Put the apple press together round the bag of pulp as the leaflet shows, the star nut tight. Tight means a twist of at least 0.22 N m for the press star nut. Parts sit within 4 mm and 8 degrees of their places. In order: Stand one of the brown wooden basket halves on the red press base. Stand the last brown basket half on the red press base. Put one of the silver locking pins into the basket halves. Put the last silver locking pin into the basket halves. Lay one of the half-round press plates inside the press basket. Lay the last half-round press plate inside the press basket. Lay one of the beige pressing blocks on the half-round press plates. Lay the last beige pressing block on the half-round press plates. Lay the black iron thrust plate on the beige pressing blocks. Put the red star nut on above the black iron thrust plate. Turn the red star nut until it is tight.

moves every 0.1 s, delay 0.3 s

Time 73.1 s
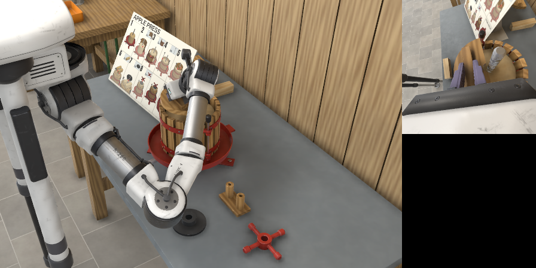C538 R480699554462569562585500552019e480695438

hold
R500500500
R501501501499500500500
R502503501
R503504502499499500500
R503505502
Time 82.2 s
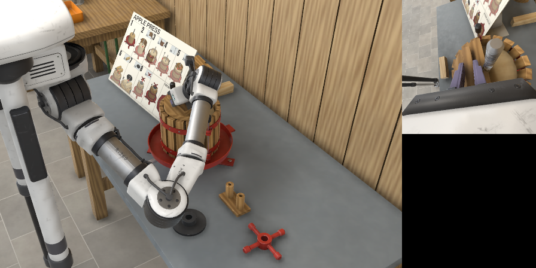C538 R481704555462570560585501553019e481696439

R501498499
R501497499
R501496500
R500496500
R500497499
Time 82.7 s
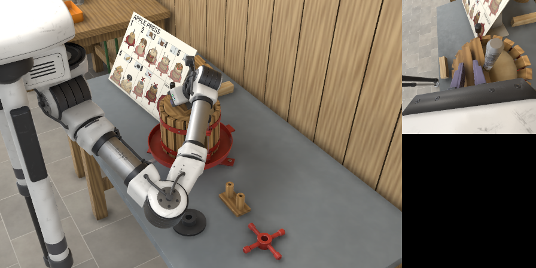C538 R481704555461570560585501553019e481696439

R500498499
hold
hold
hold
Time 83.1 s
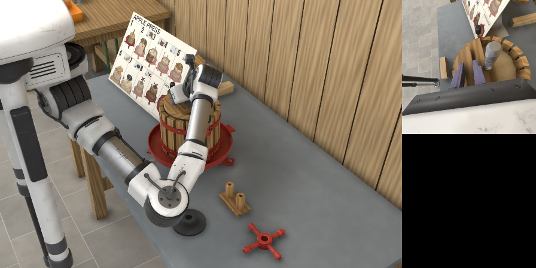C538 R481703555462570561585501553019e481695439

R501500500
R501500501500501499500
R500500502501501498500
R500500501501500497500
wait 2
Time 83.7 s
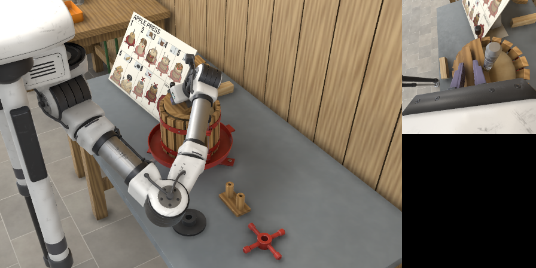C538 R482703556463570561585500552019e481695439

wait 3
R500500501
R499501501
R499502501
R499503501
R500504500
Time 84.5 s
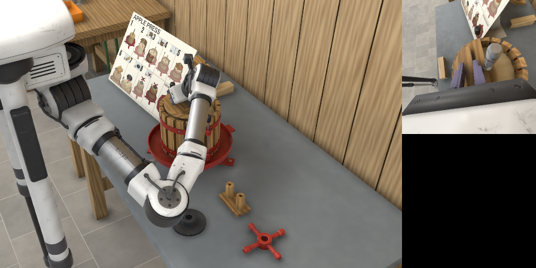C538 R482703556464570561585498552019e481695439

R500504500
R500505500
R500505500
R500505500
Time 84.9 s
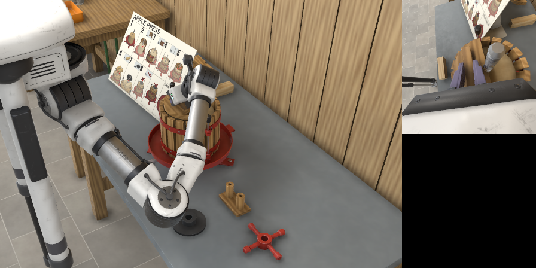C538 R481705556464570561585498552019e480696439

R500505500
R500505500
R500505499
R500505499
